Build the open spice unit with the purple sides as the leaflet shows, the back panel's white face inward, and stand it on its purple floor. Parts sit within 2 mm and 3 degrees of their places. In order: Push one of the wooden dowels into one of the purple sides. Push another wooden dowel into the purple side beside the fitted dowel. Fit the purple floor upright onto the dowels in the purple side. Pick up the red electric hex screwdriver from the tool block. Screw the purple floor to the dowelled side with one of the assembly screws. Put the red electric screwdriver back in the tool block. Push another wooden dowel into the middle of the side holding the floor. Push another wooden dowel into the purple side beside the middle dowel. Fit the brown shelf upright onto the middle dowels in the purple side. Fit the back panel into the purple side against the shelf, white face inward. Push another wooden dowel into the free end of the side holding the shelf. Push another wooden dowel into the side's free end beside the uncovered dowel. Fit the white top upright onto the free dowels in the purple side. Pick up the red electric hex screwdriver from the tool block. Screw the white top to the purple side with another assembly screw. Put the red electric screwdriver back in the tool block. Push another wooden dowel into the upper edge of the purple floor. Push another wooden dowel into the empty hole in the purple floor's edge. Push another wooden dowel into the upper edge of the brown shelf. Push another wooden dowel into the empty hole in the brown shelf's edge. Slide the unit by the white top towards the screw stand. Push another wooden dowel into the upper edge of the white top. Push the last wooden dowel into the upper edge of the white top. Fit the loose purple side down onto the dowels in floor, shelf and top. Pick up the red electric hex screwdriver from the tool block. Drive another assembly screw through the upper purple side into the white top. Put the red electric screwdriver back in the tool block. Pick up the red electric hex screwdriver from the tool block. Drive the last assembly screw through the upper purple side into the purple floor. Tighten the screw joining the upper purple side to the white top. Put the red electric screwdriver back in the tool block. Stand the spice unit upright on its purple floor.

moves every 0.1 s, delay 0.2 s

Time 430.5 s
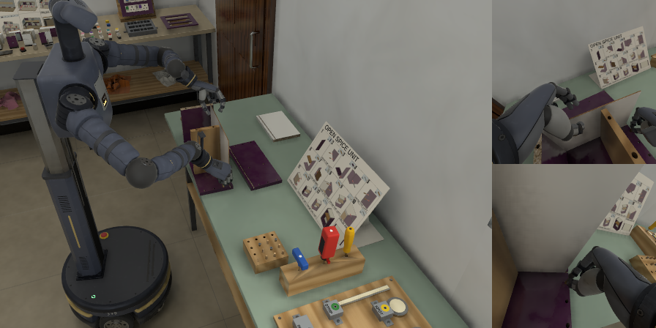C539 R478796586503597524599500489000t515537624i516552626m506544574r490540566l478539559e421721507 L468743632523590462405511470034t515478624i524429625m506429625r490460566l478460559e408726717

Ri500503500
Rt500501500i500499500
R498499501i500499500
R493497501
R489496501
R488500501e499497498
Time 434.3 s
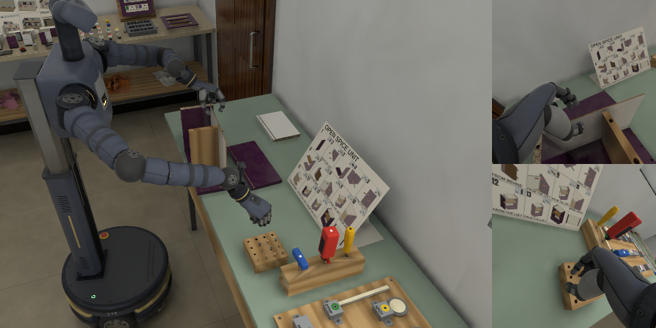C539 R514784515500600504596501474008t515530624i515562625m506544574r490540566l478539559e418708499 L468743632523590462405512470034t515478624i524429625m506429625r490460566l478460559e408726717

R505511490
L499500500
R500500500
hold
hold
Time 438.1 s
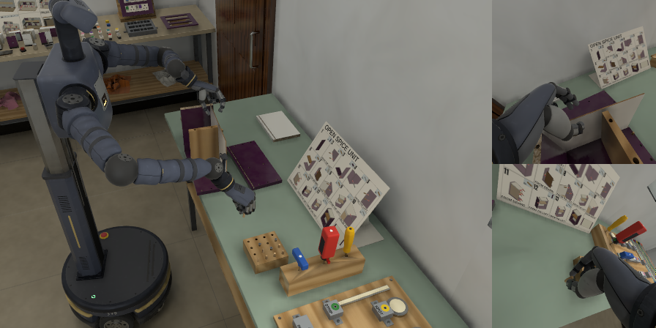C539 R498785533500600499599500487000t515536624i516557625m506544573r490540565l479539558e411707494 L468743632523590462405511470034t515478624i524429625m506429625r490460566l478460559e408726717

R467506543501493500500e501503501
R467506542500493501500
R467505542500493501500
R467505543500493500500
R467505543500493500500
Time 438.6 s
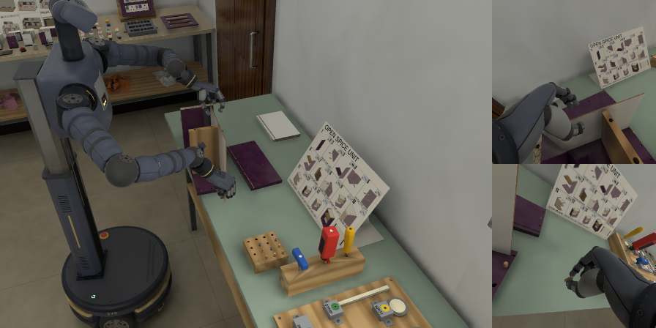C539 R480788556500600499600500500000t515536624i516557625m506544573r490540565l479539558e411708494 L468743632523590462405511470034t515478624i524429625m506429625r490460566l478460559e408726717

R466505543500493501500t500502500e514508514
R468507540500493501500e515509516
R477514529500495500500e512511514
R487519517
R495514507501499501500
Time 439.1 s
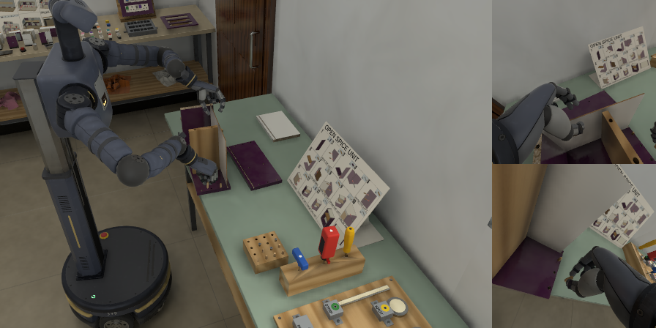C539 R462791578500600499599500513000t515536624i516557625m506544573r490540565l479539558e417713500 L468743632523590462405511470034t515478624i524429625m506429625r490460566l478460559e408726717

hold
R499500499500500500500t499501499
hold
R500500500
Rt500501500
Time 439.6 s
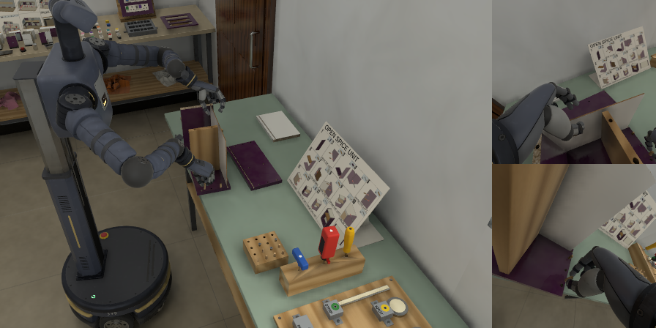C539 R460796580500600500599500514000t515536624i516557625m506544573r490540565l479539558e419717503 L468743632523590462405511470034t515478624i524429625m506429625r490460566l478460559e408726717

hold
hold
hold
R496501500
R493503500
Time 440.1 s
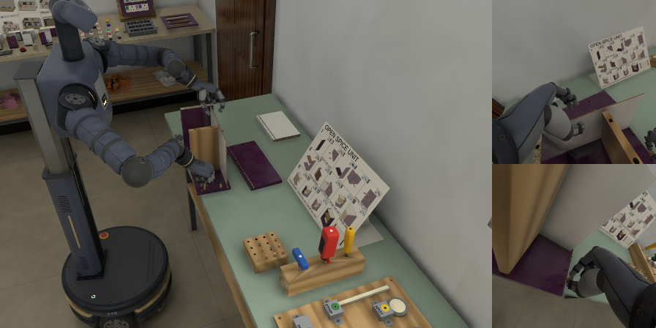C539 R460796580500600500599500514000t515536624i516557625m506544573r490540565l479539558e419717503 L468743632523590462405511470034t515478624i524429625m506429625r490460566l478460559e408726717

R493504500t501502500
R495505500
R497506500
R499506500
R500504500t500501499
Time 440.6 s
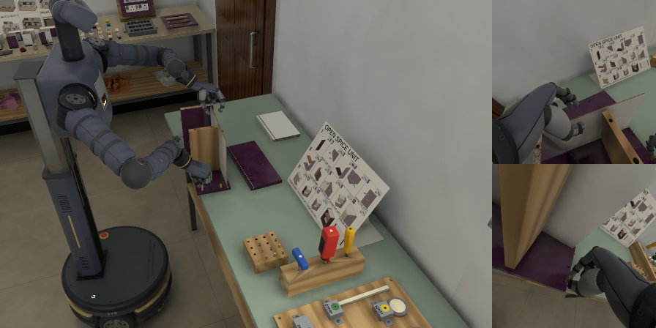C539 R457798580500600500599500514000t515536625i516557625m506544573r490540565l479539558e419718503 L468743632523590462405511470034t515478624i524429625m506429625r490460566l478460559e408726717

R501501500
R500494500
R500489500
R500491500
hold
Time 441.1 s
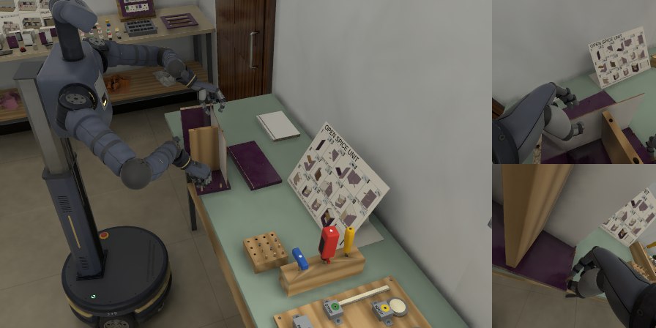C539 R457797580500600500599500514000t515536624i516556625m506544573r490540565l479539558e418719503 L468743632523590462405511470034t515478624i524429625m506429625r490460566l478460559e408726717

Rr500500499
R500500500
Rt500503501i500497501m500500502r500500501l500500501
hold
Rt500504500i501495500
R500501500t500501499i500498499
R501505500m500500499r500500499l500500499
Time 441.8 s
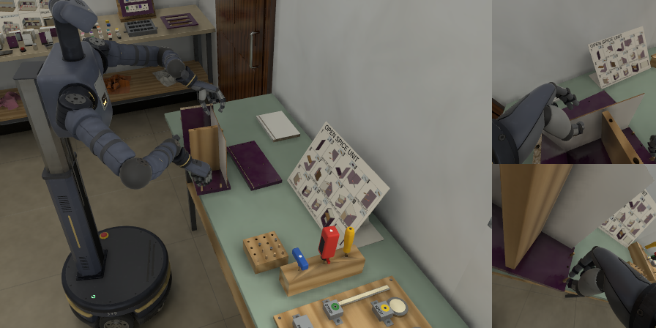C539 R457796580500600500599500514000t515538625i516555626m506544574r490540565l479539559e418718502 L468743632523590462405511470034t515478624i524429625m506429625r490460566l478460559e408726717

R502509500
R502511500m500500498
R502510499
R501507499
R501502500
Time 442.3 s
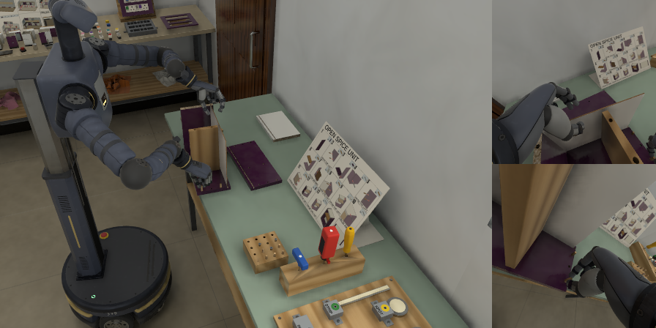C539 R457798581500600500599500514000t514535625i516554626m506544573r490540565l479539558e418719503 L468743632523590462405512470034t515478624i524429625m506429625r490460566l478460559e408726717

R501497500
R501492500
R501490500
R500490501e502492499
R500494501t501504499
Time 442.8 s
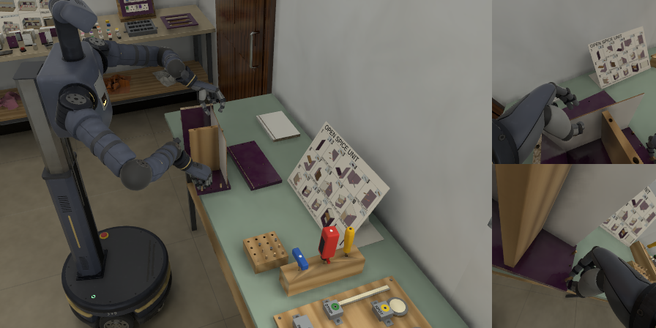C539 R457799580500600500599500514000t514535625i516554626m506544572r490540565l479539558e418719503 L468743632523590462405511470034t515478624i524429625m506429625r490460566l478460559e408726717

hold
hold
hold
Rt501500500i500501500
Rt500497500i499504500m500500501
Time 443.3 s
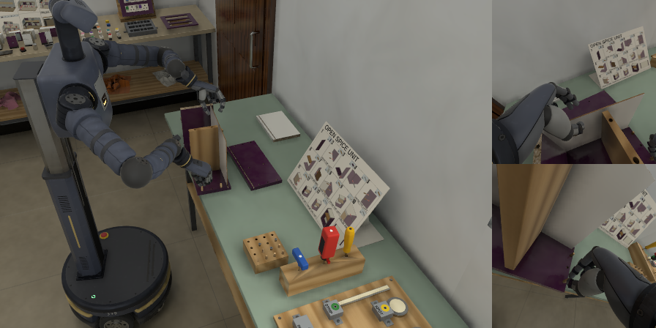C539 R458796580500600500599500514000t515538624i516553625m506544572r490540565l479539558e419717503 L468743632523590462405511470034t515478624i524429625m506429625r490460566l478460559e408726717

R500500500t500493500i499509500r500500501l500500501
Rt500492500i499509500m500500502
hold
hold
R497498499
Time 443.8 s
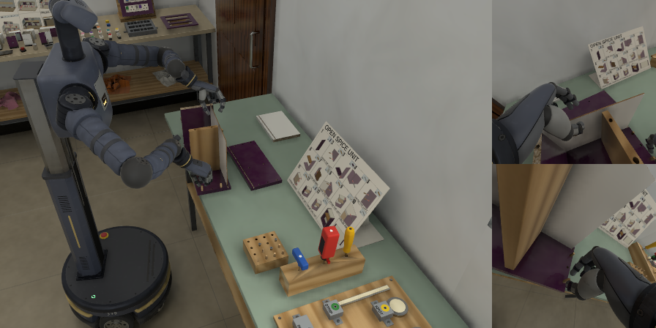C539 R458796580500600500599500514006t515532624i516561625m506544574r490540565l479539559e419717503 L468743632523590462405511470034t515478624i524429625m506429625r490460566l478460559e408726717

R492494498
R489495498
R490501498
R492508498
R495511498499500501500
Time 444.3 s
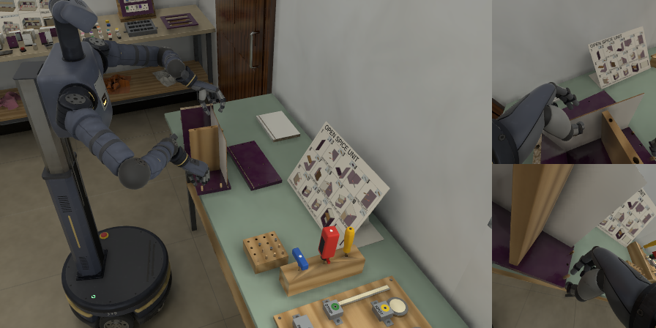C539 R454795580500600500599500514008t515530624i515563625m506544575r490540566l479539559e418717501 L468743632523590462405511470034t515478624i524429625m506429625r490460566l478460559e408726717

R495512498499500502500
R493514496499500503500
R492514496
R493513496498500503500
Ri500496500
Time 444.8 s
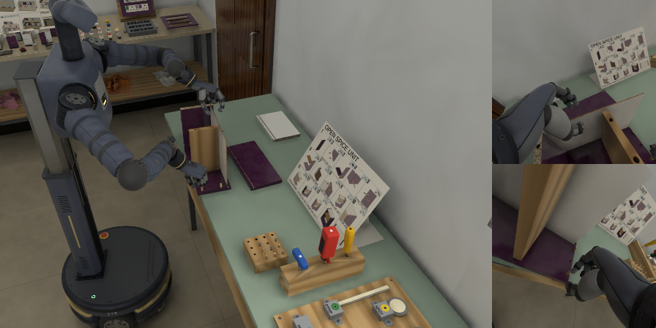C539 R452797579500600500599500514010t515530624i515566625m506544575r490540566l479539559e417719501 L468743633523590462405512470034t515478624i524429625m506429625r490460566l478460559e408726717

Ri500494500
hold
Ri501493499
Ri501492499
R496509496
R497503497499500503500i501491499
R498498498500500501500i501490498
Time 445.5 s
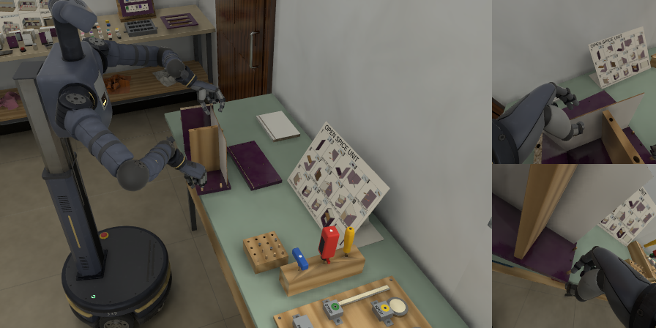C539 R452797579501600499599499514010t515530624i515567626m506544574r490540566l479539559e417719501 L468743633523590462405512470034t515478624i524429625m506429625r490460566l478460559e408726717

R500491500500500499500
R497490504t500503501i500499500
R490496508i500503501e504500503
R485502510t500504500e505503505 L500500502
R483504510t500506500i500502500e505506507
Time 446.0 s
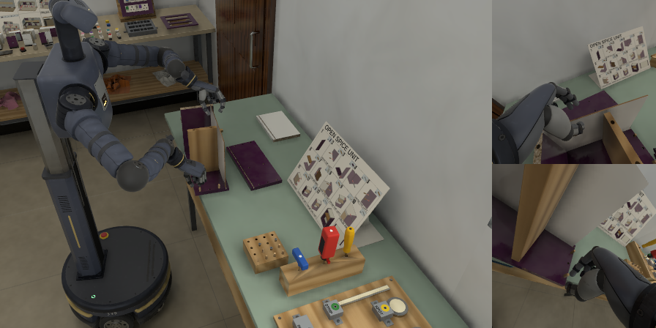C539 R451795579501600498599500514005t515530624i516558625m506544574r490540566l479539559e416718501 L468743632523590462405511470034t515478624i524429625m506429625r490460566l478460559e408726717

R487509507t500506500
R493516503t500505500
R499520501t500506500
R502520501 L500500499
R505515501t500505498i500495499m500499499
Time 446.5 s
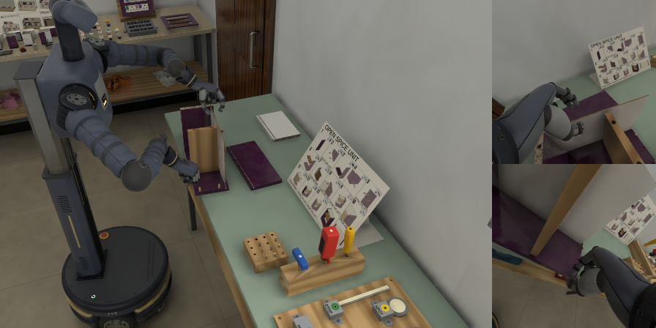C539 R445799583501600498599500514000t515538625i516561625m506544574r490540566l479539559e418722504 L468743633523590462405512470034t515478624i524429625m506429625r490460566l478460559e408726717

R506511502t500509496i501493498m500500497r500500498l500501498
R507510504t501512494i501491497m500500497r500500497l501500497
R509510505t500505498i500501501m500500497l501501497
R510509506t500503499i499505503m500500497r500500497l501501498e507500507 L502501501
R511508505500499501500t501507498i499506503m500500497r500500497l500500498
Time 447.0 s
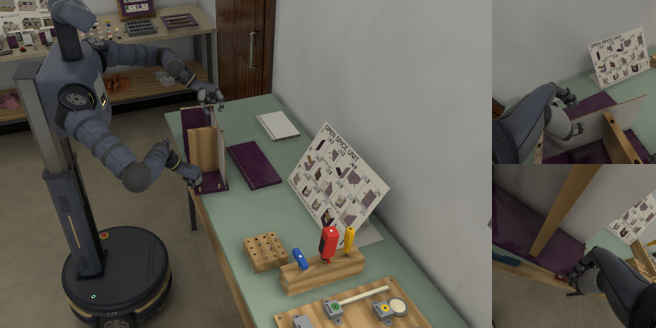C539 R448803584502600498599498514000t515541624i517551622m506544572r491540564l479539558e419724506 L468743632523590462405512470034t515478624i524429625m506429625r490460566l478460559e408726717

R511508504t502510497i499506503m500500497r499501498l500500498 L502501501
hold
R501506500
R495502497
R493495496
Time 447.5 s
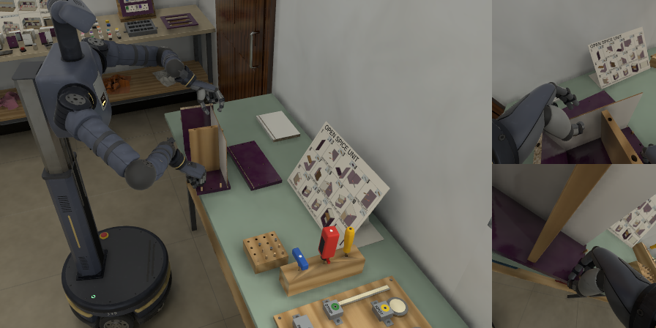C539 R451803586501600499599499515000t512537625i518547621m506544568r490541560l479540555e421724508 L467743632523590462405512470034t515478624i524429625m506429625r490460566l478460559e408726717

R493486495i499502502
R494478497t502507498i500498500r500501499
R494475498t502508498i500496499m500500499l500501499e500486495
R496480499t501501501i500499501m500500507r500499506l500499505
R499490500
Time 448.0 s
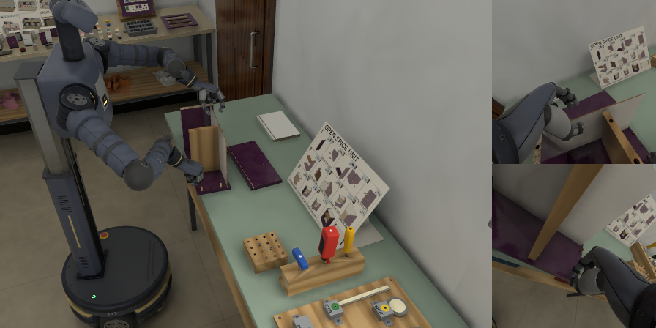C539 R449797585501600499599499515000t514543623i517554624m506544568r490541560l479540554e419721505 L468743633523590462405511470034t515478624i524429625m506429625r490460566l478460559e408726717

R500498500
Ri500497500
Rt502505498i501496499m500500499r500500499l501500499
Rt502506498m500500497r500500497l501501498
Rl501500497
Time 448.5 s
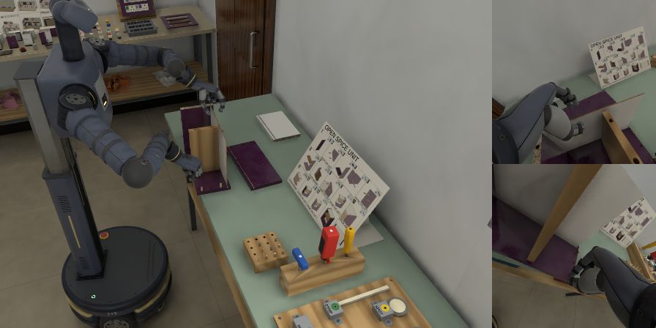C539 R448792584501600499599500515000t514541625i516554626m506544574r490540566l478539559e419718504 L468743633523590462405511470034t515478624i524429625m506429625r490460566l478460559e408726717

R495505499m500500497r500500497l500500498
R488513497i500496499m500500497l500501498
R488520496500501500500m500500497r500501498
R494523497
R498523499r500501499
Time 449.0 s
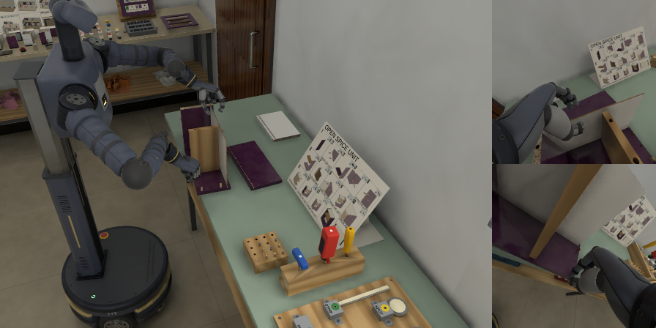C539 R445795584501600499599500515000t514542624i517553626m506544570r490540562l479539556e418720503 L468743633523590462405511470034t515478624i524429625m506429625r490460566l478460559e408726717

R500520501
R500513501i501497499e502504504
hold
R502500501
R505500502
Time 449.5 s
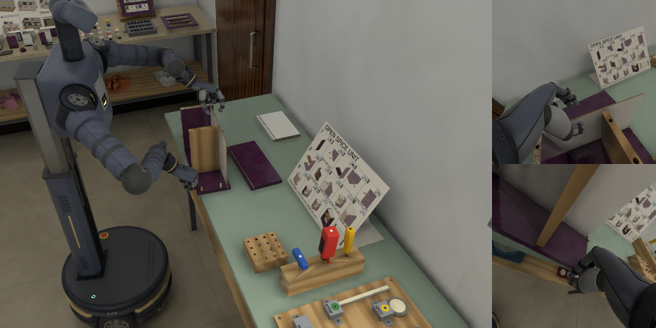C539 R444805583500600498599500514000t514542624i516553626m506544568r490541561l479541555e418725505 L468743632523590462405511470034t515478624i524429625m506429625r490460566l478460559e408726717

R508500503
R509500503t501504499
R508500503
R509499504t501505498i500499499
R510499504
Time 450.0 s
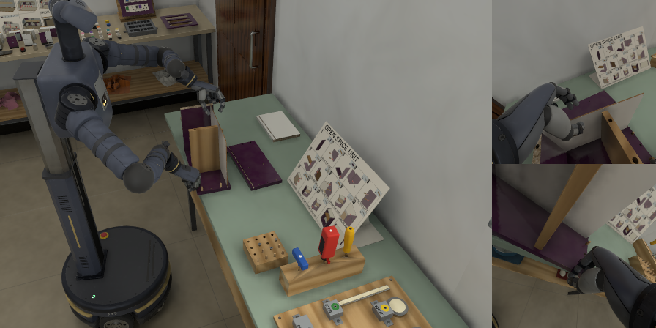C539 R446806584500600498599500514000t514541625i517552625m506544568r490541561l479541555e419725506 L468743632523590462405512470034t515478624i524429625m506429625r490460566l478460559e408726717

R510500503t501505498
R510500503
R509500503
R507500503i500501500
R504500502
